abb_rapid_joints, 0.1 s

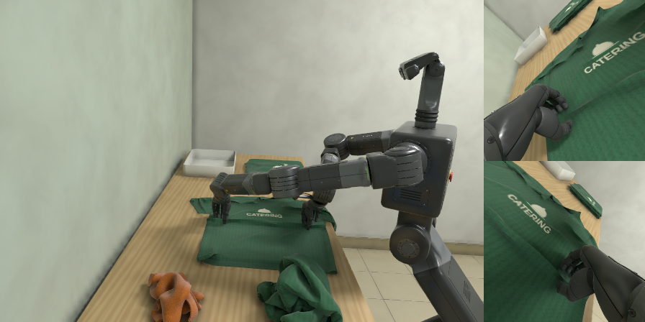R joints 78 0 -111 100 57 -108 158, 356 -1 16, 2 -2 -100, 61 -79 3, 24, tips 15 30 123, 21 67 125, 4 70 125, -13 67 122, -28 70 110. L joints 76 21 -96 37 124 -45 -58, 648 161 15, 1 -1 -100, -55 83 -2, 24, tips 15 -31 123, 21 -69 125, 4 -70 125, -13 -67 121, -27 -70 110. Torso joints 312. Base. Camera -106 1280 678, 50 -82 -29, -84 -53 5
T_ROB_R: MoveAbsJ [77.7,0.1,-111.2,100.2,57.4,-108.1,158.0], vmax, fine, tool0;
T_ROB_R: g_MoveTo 23.7;
T_ROB_R: Set_thumb [15.2,30.2,123.2];
T_ROB_R: Set_index [21.0,67.4,124.6];
T_ROB_R: Set_middle [4.0,70.3,124.7];
T_ROB_R: Set_ring [-12.7,67.2,122.0];
T_ROB_R: Set_little [-28.1,69.7,109.7];
T_ROB_L: MoveAbsJ [76.0,20.8,-96.1,36.7,124.0,-45.4,-58.3], vmax, fine, tool0;
T_ROB_L: g_MoveTo 23.9;
T_ROB_L: Set_thumb [15.5,-30.5,122.9];
T_ROB_L: Set_index [20.9,-68.9,124.8];
T_ROB_L: Set_middle [3.9,-69.9,124.6];
T_ROB_L: Set_ring [-12.9,-67.1,121.5];
T_ROB_L: Set_little [-27.3,-69.8,109.5];
Set_torso [311.6];
Set_base [0.0,0.0,0.0];

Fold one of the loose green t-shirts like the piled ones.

T_ROB_R: MoveAbsJ [77.6,0.0,-111.4,100.0,57.4,-108.1,158.1], vmax, fine, tool0;
T_ROB_R: g_MoveTo 1.8;
T_ROB_R: Set_thumb [17.2,49.2,117.2];
T_ROB_R: Set_index [21.0,57.4,122.6];
T_ROB_R: Set_middle [4.0,64.3,123.7];
T_ROB_R: Set_ring [-12.7,65.2,122.0];
T_ROB_R: Set_little [-27.1,66.7,108.7];
T_ROB_L: MoveAbsJ [75.8,20.9,-96.0,36.7,124.0,-45.3,-58.5], vmax, fine, tool0;
T_ROB_L: g_MoveTo 2.0;
T_ROB_L: Set_thumb [17.5,-47.5,117.9];
T_ROB_L: Set_index [20.9,-58.9,122.8];
T_ROB_L: Set_middle [3.9,-63.9,123.6];
T_ROB_L: Set_ring [-12.9,-65.1,121.5];
T_ROB_L: Set_little [-27.3,-66.8,109.5];
Set_base [0.2,-0.2,0.0];
